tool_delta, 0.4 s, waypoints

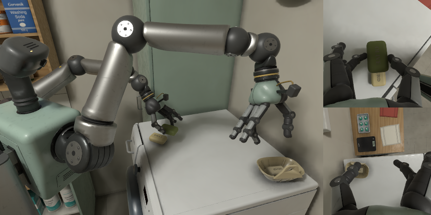R 289 305 420, 10 91 -40, -97 0 -24, 79, tips 0 -49 145, 23 103 129, 0 48 147, -23 102 130. L 12 460 712, 51 77 -37, -59 1 -80, 47, tips 0 34 145, 23 -79 145, 0 -30 146, -23 -84 143. Camera 550, -1 45 89, 100 3 0

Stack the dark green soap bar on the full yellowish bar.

R500500500500500500499t500500500i500500500m500500500r500500500 L489504494496500505485t500480495i500500500m500530490r500495496
